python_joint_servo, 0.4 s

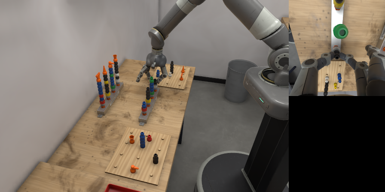R joints 33 44 -7 96 -1 44 -34, 526 -365 103, 5 -1 -100, 92 -40 5, 11, tips 0 -18 175, 30 95 176, 0 16 177, -30 95 176. Torso joints 805. Base. Camera 708 776 840, -8 -80 -60, -99 12 -2
arm.servo_j([0.583, 0.771, -0.123, 1.677, -0.018, 0.765, -0.598])
arm.gripper.move(0.011)
arm.move_thumb(0.000, -0.018, 0.175)
arm.move_index(0.030, 0.095, 0.176)
arm.move_middle(0.000, 0.016, 0.177)
arm.move_ring(-0.030, 0.095, 0.176)
torso.move(0.805)
base.move(0.000, 0.000, 0.000)

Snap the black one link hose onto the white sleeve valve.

arm.servo_j([0.586, 0.795, -0.120, 1.668, -0.013, 0.752, -0.597])
arm.gripper.move(0.000)
arm.move_thumb(0.000, -0.014, 0.174)
arm.move_index(0.030, 0.104, 0.172)
arm.move_middle(0.000, 0.009, 0.175)
arm.move_ring(-0.030, 0.104, 0.171)
torso.move(0.804)
